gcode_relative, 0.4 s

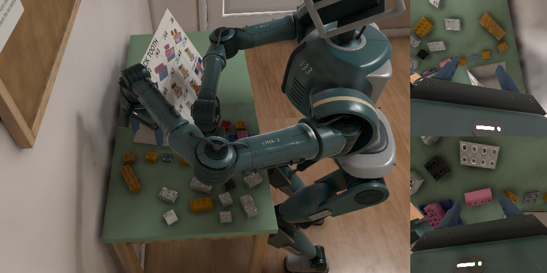R 377 131 761, 0 0 -100, 99 15 0, 83. L 542 162 891, 0 0 -100, 86 -50 0, 83. Base. Camera 268 843 1694, 10 -65 -76, -99 -12 -3

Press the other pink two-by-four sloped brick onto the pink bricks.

T1 G91 G1 X0.1 Y-0.7 Z-16.8 A0.0 B0.0 C0.0 S51.4
